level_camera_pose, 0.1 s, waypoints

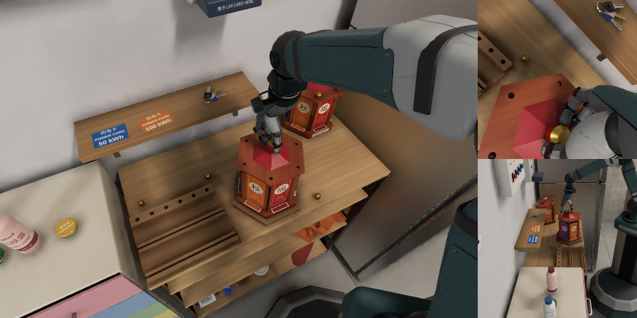R 83 501 407, 25 85 -46, -39 52 76, 15, tips 18 45 123, 24 74 98, 4 75 104. Base. Camera 730, -1 80 60, 100 1 0
R521625352525585454461552576015t500500500i500500500m500500500 B500500500

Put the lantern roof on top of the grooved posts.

R520628352525585454461553576001t501516493i499497500m500498500
